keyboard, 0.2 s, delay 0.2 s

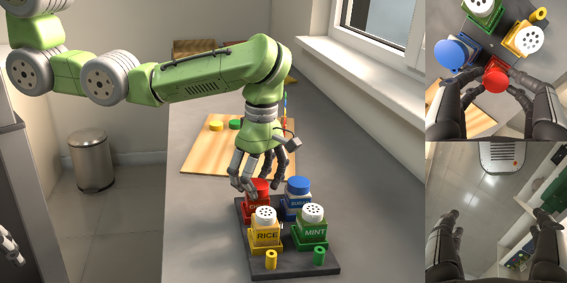R -352 371 340, 0 100 0, 77 0 64, 126, tips 18 -74 147, 18 74 147, -18 74 147, -18 -74 147. L 82 411 606, 0 100 0, -79 0 -62, 40, tips 18 28 146, 18 -28 146, -18 -28 146, -18 28 146. Base. Camera 508, -1 46 89, 100 2 0

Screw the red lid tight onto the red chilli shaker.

L> q18 x9
